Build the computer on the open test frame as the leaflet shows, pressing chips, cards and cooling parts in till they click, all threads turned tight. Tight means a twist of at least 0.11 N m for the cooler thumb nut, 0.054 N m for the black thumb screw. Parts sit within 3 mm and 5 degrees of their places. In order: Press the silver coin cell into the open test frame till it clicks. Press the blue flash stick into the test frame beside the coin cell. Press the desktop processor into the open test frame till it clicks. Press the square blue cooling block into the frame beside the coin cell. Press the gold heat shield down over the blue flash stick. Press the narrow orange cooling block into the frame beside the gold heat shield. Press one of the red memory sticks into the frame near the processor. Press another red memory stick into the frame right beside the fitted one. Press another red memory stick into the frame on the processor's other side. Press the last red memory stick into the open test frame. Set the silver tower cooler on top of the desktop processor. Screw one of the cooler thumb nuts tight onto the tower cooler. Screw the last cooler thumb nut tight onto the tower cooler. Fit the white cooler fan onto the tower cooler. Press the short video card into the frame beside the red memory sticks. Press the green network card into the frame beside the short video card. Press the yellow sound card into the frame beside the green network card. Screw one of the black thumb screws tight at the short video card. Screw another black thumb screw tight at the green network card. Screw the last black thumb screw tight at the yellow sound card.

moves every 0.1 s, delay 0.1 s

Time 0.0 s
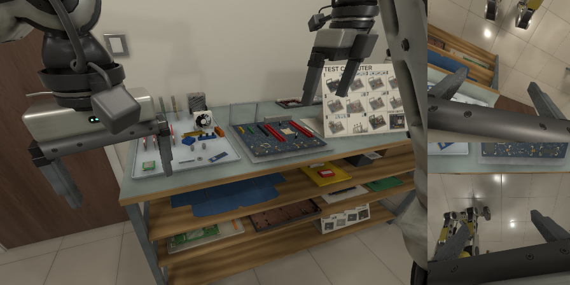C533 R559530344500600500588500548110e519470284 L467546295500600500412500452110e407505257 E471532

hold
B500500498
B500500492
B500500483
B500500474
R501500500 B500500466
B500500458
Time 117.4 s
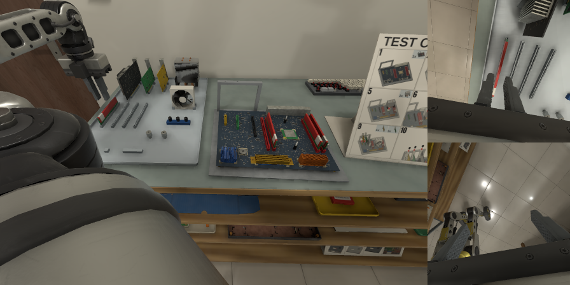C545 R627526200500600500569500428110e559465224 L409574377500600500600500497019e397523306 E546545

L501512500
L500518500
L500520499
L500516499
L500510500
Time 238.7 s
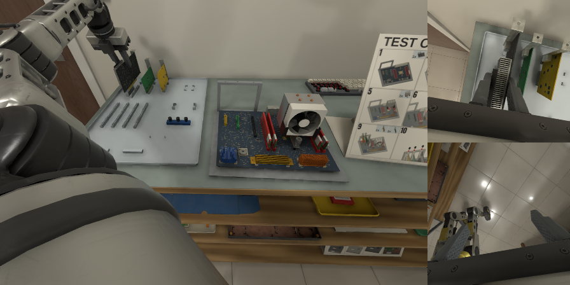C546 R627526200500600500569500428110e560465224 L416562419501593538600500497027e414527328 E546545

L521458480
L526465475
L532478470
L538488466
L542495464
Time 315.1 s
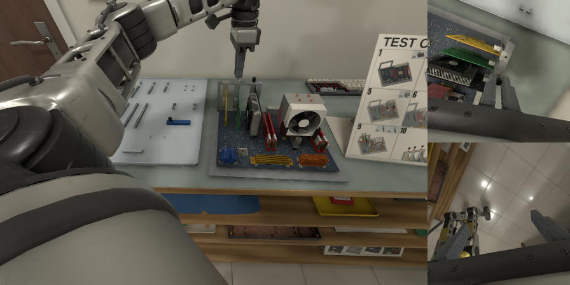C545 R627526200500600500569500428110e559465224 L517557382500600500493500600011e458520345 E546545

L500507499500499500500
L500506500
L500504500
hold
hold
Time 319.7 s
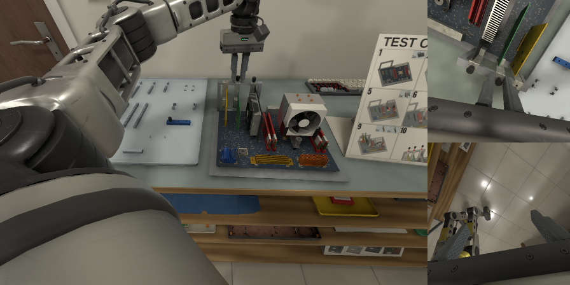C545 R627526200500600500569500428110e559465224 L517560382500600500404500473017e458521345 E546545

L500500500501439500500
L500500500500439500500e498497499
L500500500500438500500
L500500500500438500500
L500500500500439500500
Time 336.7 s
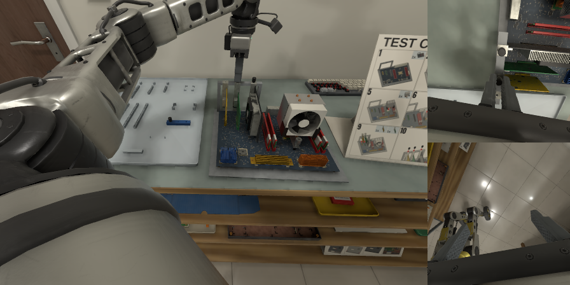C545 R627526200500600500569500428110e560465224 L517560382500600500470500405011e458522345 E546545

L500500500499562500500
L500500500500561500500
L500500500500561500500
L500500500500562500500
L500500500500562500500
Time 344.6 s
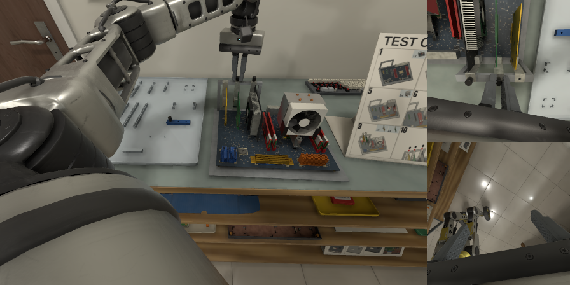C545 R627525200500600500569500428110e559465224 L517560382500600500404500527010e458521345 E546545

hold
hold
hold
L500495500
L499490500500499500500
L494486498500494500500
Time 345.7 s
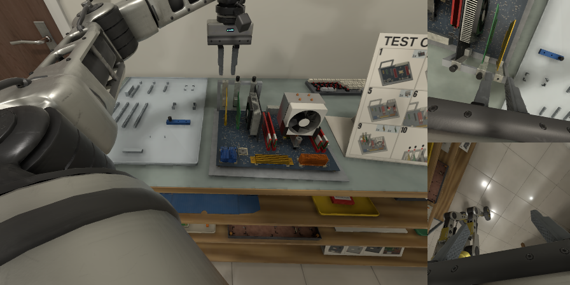C545 R627525200500600500569500428110e559465224 L507554379500600501401500489024e449520344 E546545

L461513488499458500500
L461517488499459500500
L461520488500459500500
L461522488500459500500
L461522488499459500500
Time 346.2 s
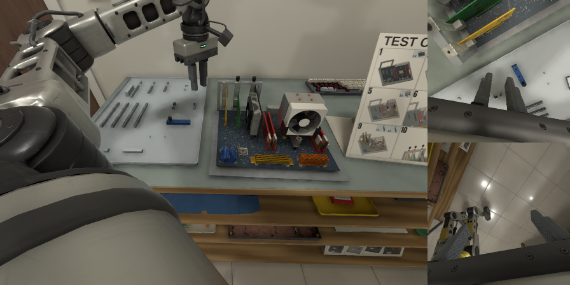C545 R627525200500600500569500428110e559465224 L486563372500600501435501424024e428525337 E546545

L462522488499459500500
L463522489500460500500
L465520490500463500500
L474515492500472500500
L483510494500482500500
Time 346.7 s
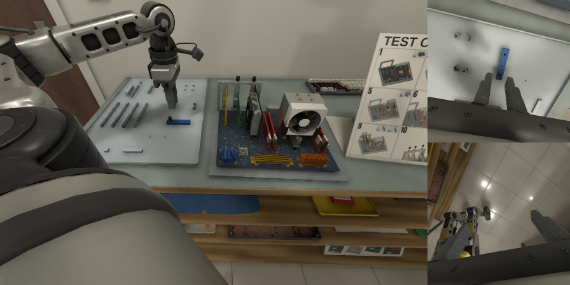C545 R627525200500600500569500428110e560465224 L466574366500600500501500400024e410528324 E546545

L492505497500491500500
hold
hold
hold
L500504501
L500508501
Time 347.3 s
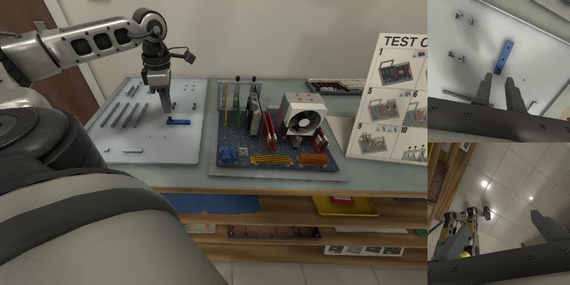C545 R627525200500600500569500428110e559465224 L463576365500600500512500401024e407528321 E546545

L500514500
L500517500
L500517501
L500514501
L500510500
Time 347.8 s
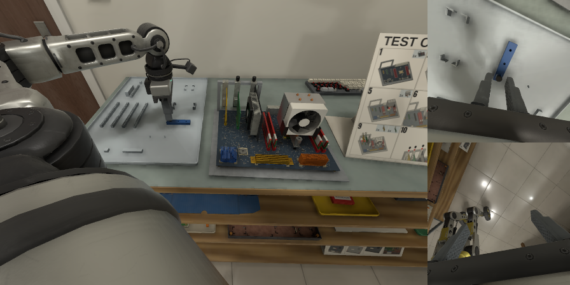C545 R627525200500600500569500428110e559465224 L463584366500600500512500401024e407528321 E546545

L500506500
L500503500
hold
hold
L500499500500500500484
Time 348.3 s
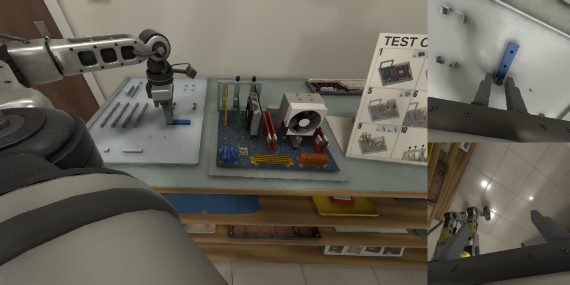C545 R627525200500600500569500428110e559465224 L463586366500600500512500401024e407528321 E546545

hold
L501500500500500500500
hold
L500500500500500500497
hold
hold
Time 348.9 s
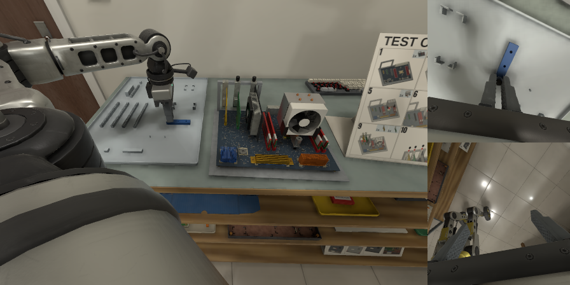C545 R627525200500600500569500428110e559465224 L463586366500600500512500401011e407528321 E546545

L500496500
L501491500500498500500
L504485501500492500500
L508482503500484500500
L513482506500474500500
L518483507500465500500
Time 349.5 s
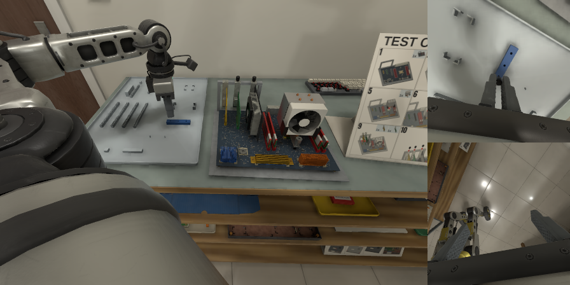C545 R627525200500600500569500428110e559465224 L464581366500600500520500402011e408527322 E546545

L520484508500460500500
L521485508500459500500
L520486507500459500500
L520486507500459500500e518496514
Re501497501 L520486508500459500500e519494514
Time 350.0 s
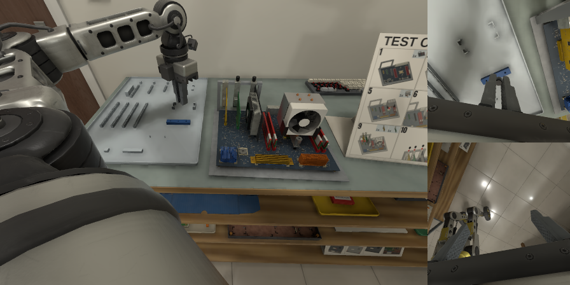C545 R627525200500600500569500428110e559465224 L475572370500600500581500441011e416528330 E546545

L521486508500459500500e520495512
L521486508500459500500e521496512
L520485508500458500500e520494511
L520485508500458500500
L520485507500459500500
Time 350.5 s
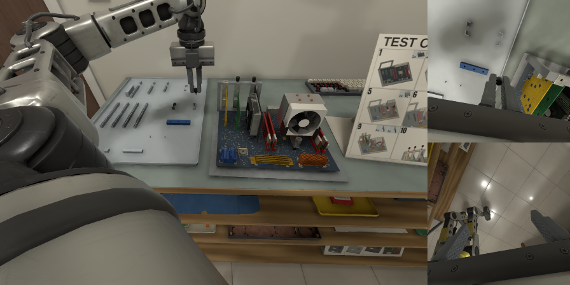C545 R627526200500600500569500428110e560465224 L485565374500600500600500505011e427525336 E546545

L521486507500459500500
L520486508500459500500
L520487508500459500500
L520488508501459500500
L520491508501458500500
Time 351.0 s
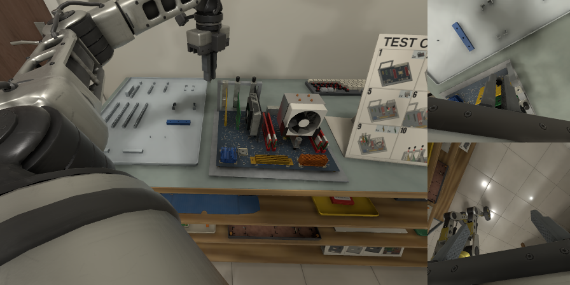C545 R627526200500600500569500428110e559465224 L497557378500600500564500577011e438522341 E546545

L520495508500459500500
L518499507500464500500
L515503505500470500500
L510506503500480500500
L505507502500489500500
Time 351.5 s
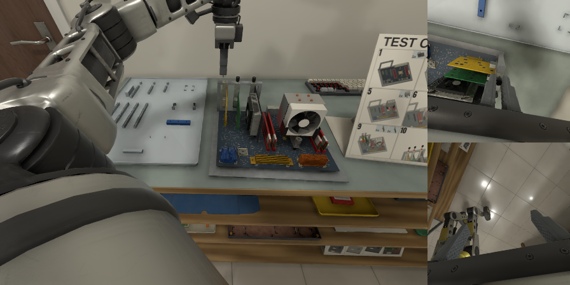C545 R627526200500600500569500428110e559465224 L507555382500600500501500600011e449521344 E546545

hold
hold
L500500500
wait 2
L500502500
L500504500
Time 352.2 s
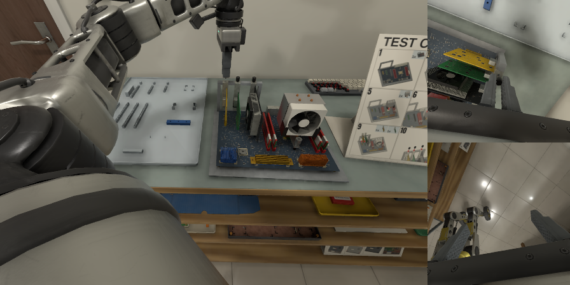C545 R627526200500600500569500428110e560465224 L508557383500600500491500600011e450521344 E546545

L500506500
L500506500e497499499
L500505500
L500503500
L500502500
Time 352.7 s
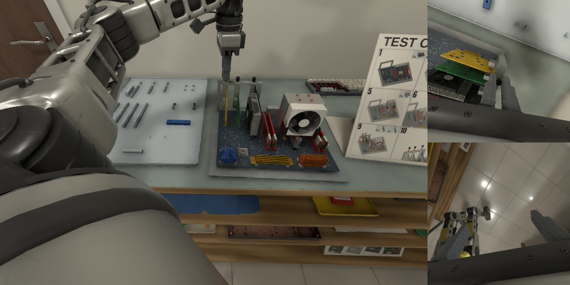C545 R627526200500600500569500428110e560465224 L508559383500600500491500600011e449521344 E546545

hold
hold
L500502500500523500500
L500502500500548500500
L500502500500559500500
L500502500500560500500
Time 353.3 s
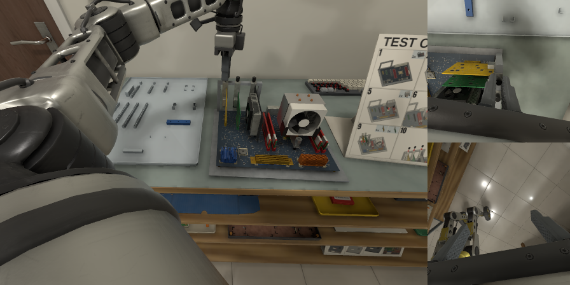C545 R627526200500600500569500428110e560465224 L508559383500600500534500594011e449521344 E546545

L500502500500560500500
L500502500500560500500
L500502500500560500500
L500502500499560500500e500497500
L500502500499560500500
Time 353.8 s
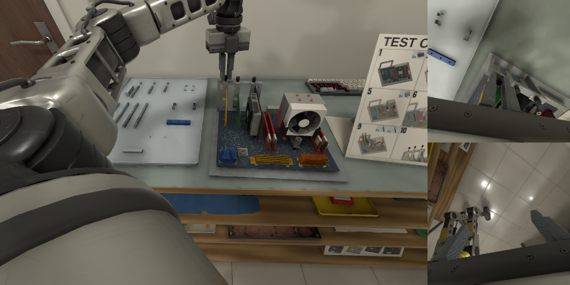C545 R627526200500600500569500428110e560465224 L508559383500600500599500515011e449522344 E546545

L500502500500560500500
L500502500500560500500
L500502500500560500500
L500502500500560500500
L500502500500560500500
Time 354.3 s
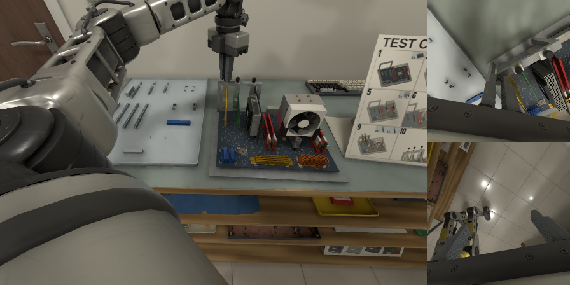C545 R627526200500600500569500428110e560465224 L508560383500600500559500419011e449522344 E546545

L500502500500560500500
L500502500500560500500
L500502500500560500500
L500502500500560500500e500498500
L500502500500559500500
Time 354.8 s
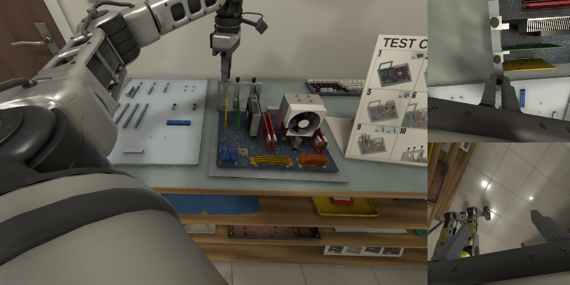C545 R627526200500600500569500428110e560465225 L508560383500600500456500410011e449523344 E546545

L500502500500559500500
L500501500500560500500
L500501500500560500500
L500501500500560500500
L500501500500559500500
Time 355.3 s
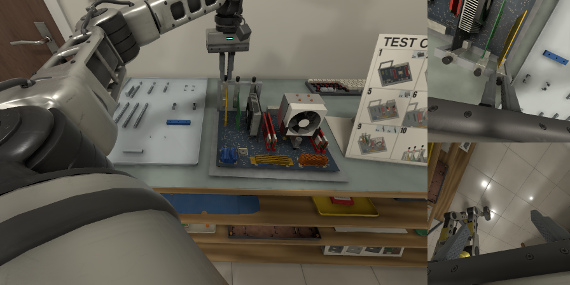C545 R627526200500600500569500428110e560465224 L508559383500600500401500486011e449522344 E546545

L500501500500559500500
L500501500500556500506e500497500
L500501500500536500500
hold
L500500500500502500500
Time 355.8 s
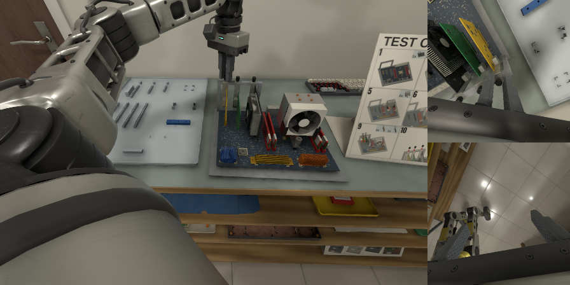C545 R627526200500600500569500428110e560465224 L508560382500600500431500572017e449521344 E546545

hold
hold
L500500500500475500500
L500500500500450500500
L500500500500439500500
L500500500500439500500
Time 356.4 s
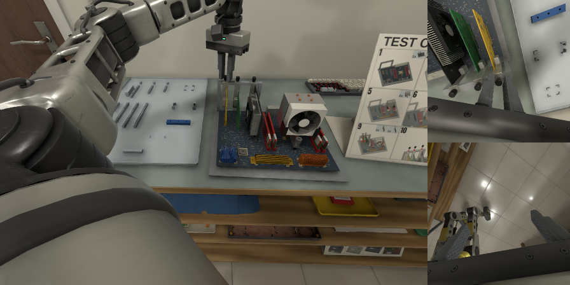C545 R627526200500600500569500428110e559465224 L508560382500600500417500555017e449522344 E546545

L500500500500439500500
L500500500500438500500
L500500500500438500500
L500500500500438500500e500497500
L500500500500439500500
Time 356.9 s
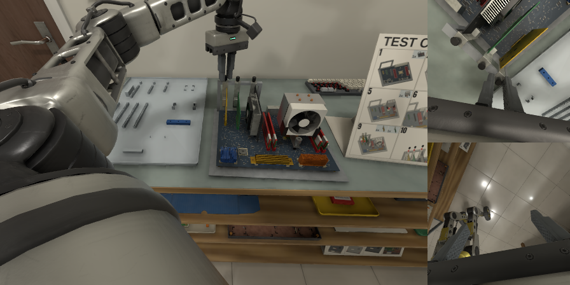C545 R627526200500600500569500428110e559465224 L508560383500600500420500440017e449522344 E546545

L500500500500439500500
L500500500500438500500
L500500500500438500500
L500500500500439500500
L500500500500439500500
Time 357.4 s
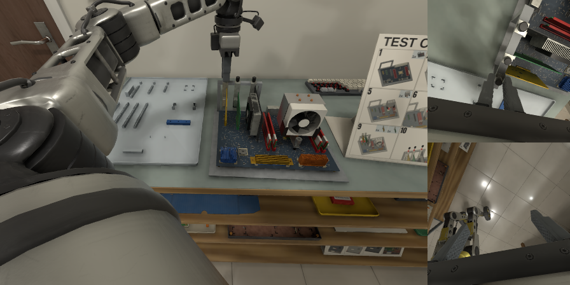C545 R627526200500600500569500428110e560465224 L508560383500600500520500402017e449522344 E546545

L500500500500438500500e500497500
L500500500500438500500
L500500500500438500500
L500500500500439500500
L500500500500439500500
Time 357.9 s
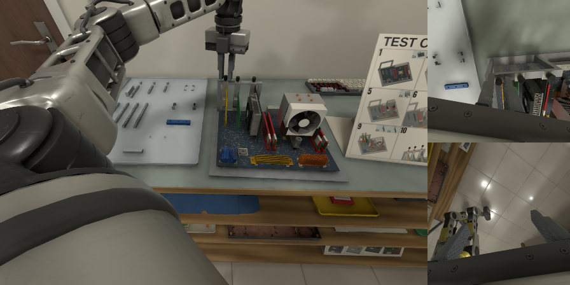C545 R627526200500600500569500428110e560465224 L508560383500600500597500475017e449522344 E546545

L500500500500438500500
L500500500500438500500
L500500500500439500500e500497500
L500500500500439500500
L500500500500438500500
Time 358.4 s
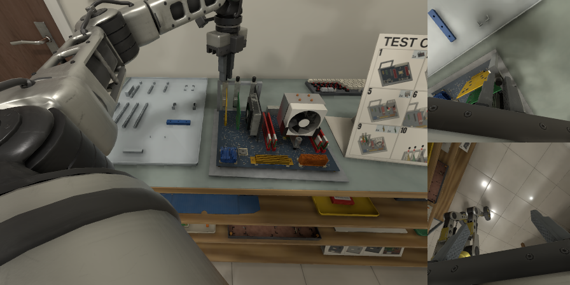C545 R627526200500600500569500428110e559465224 L508560383500600500564500576017e449522344 E546545

L500500500500438500500
L500500500500443500491
L500500500500464500500
L500500500500486500500
hold
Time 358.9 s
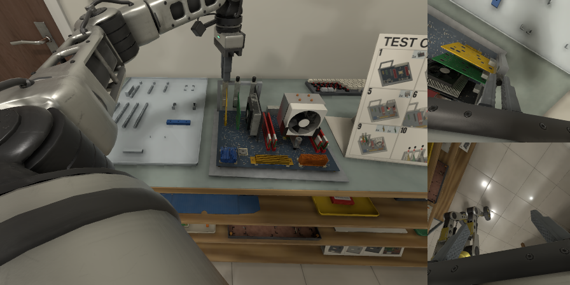C545 R627526200500600500569500428110e560465224 L508560383500600501472500596011e449522344 E546545

hold
hold
L500500500500525500500
L500500500500550500500
L500500500500560500500
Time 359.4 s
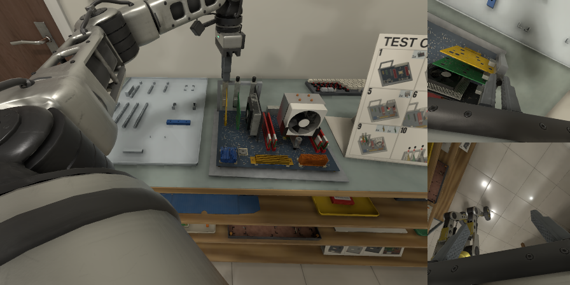C545 R627526200500600500569500428110e560465224 L508560383500600500494500600011e449522344 E546545

L500500500500561500500e500497500
L500500500500562500500
L500500500500562500500
L500500500500561501500
L500500500500561501500
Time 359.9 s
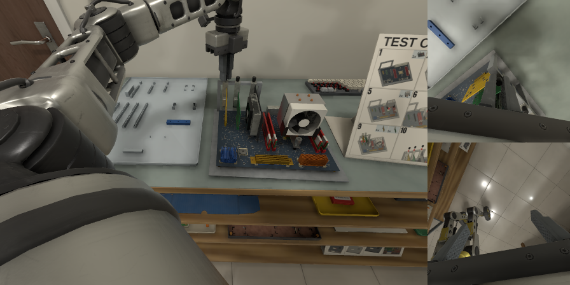C545 R627526200500600500569500428110e560465224 L508560383500600500587500549011e449522344 E546545

L500500500500562500500
L500500500500562500500
L500500500500562500500
L500500500500561500500e500497500
L500500500500561500500
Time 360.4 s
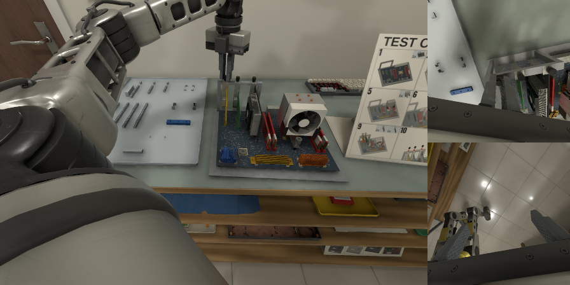C545 R627526200500600500569500428110e560465224 L508560383500600500582500443011e449522344 E546545

L500500500500562500500
L500500500500562500500
L500500500500562500500
L500500500500561500500
L500500500500561500500
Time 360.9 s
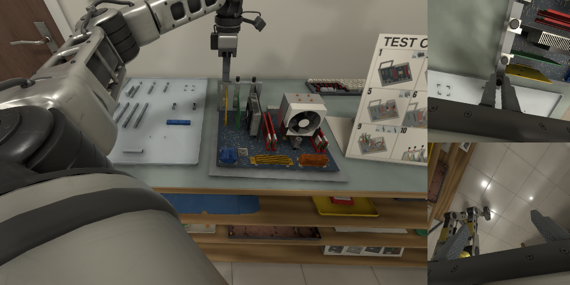C545 R627526200500600500569500428110e560465224 L508560383500600500484500401011e449522344 E546545

L500500500500562500500
L500500500500562500500
L500500500500562500500e500497500
L500500500500561500500
L500500500500561500500
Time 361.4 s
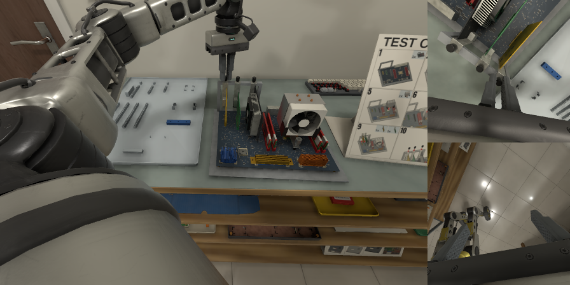C545 R627526200500600500569500428110e560465224 L508560383500600500404500472011e449522344 E546545

L500500500500562500500
L500500500500562500500
L500500500500557500510
L500500500500537500506
hold
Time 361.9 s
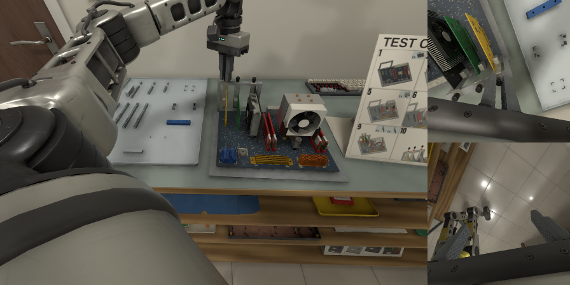C545 R627526200500600500569500428110e560465224 L508560383500600500428500570011e449522344 E546545

hold
hold
hold
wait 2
L500500500500475500500
L500500500500450500500e500497500
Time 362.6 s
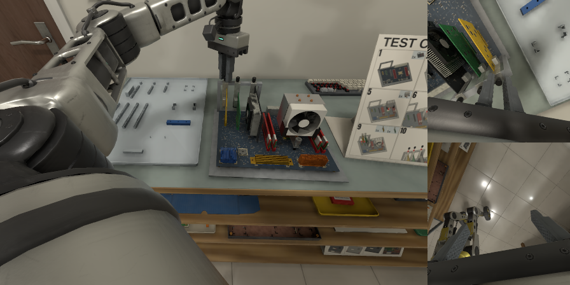C545 R627526200500600500569500428110e560465224 L508560383500600500432500573017e449523344 E546545

L500500500500440500500
L500500500500439500500
L500500500500438500500
L500500500500438500500
L500500500500439500500
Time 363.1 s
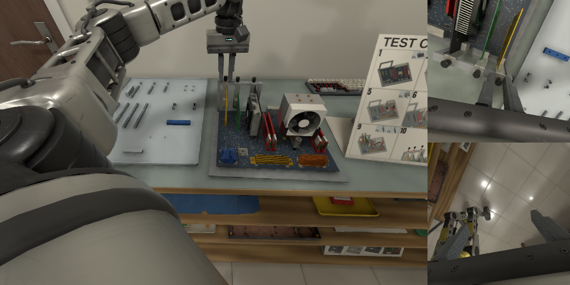C545 R627526200500600500569500428110e560465224 L508560383500600500402500480017e449522344 E546545

L500500500500439500500
L500500500500438500500e500497500
L500500500500438500500
L500500500500439500500
L500500500500439500500
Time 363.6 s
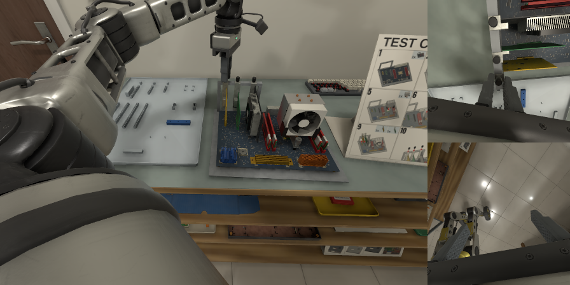C545 R627526200500600500569500428110e560465224 L508560383500600500475500403017e449522344 E546545

L500500500500438500500
L500500500500438500500
L500500500500439500500
L500500500500439500500
L500500500500438500500e500497500
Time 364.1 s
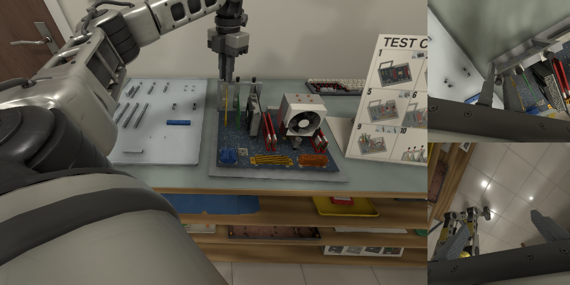C545 R627526200500600500569500428110e560465224 L508560383500600500576500435017e449522344 E546545

L500500500500438500500
L500500500500438500500
L500500500500439500500
L500500500500439500500
L500500500500438500500
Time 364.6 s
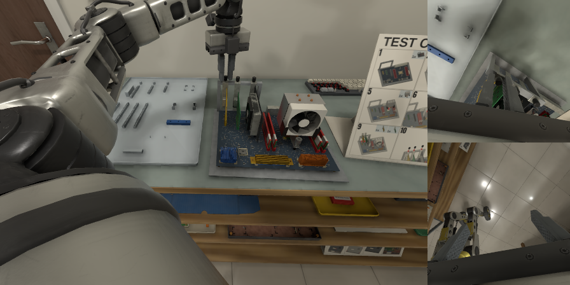C545 R627526200500600500569500428110e560465224 L508560383500600500591500541017e449522344 E546545

L500500500500438500500
L500500500500439500500e500497500
L500500500500439500500
L500500500500442500491
L500501500499463500500
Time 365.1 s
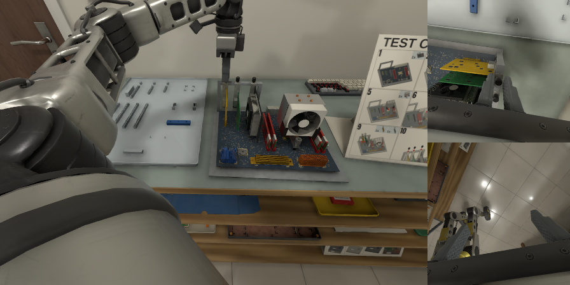C545 R627526200500600500569500428110e560465224 L508560383500600501503499600017e449522344 E546545

L500500500499486500500
L500500500500498500500
hold
hold
L500500500500525500500
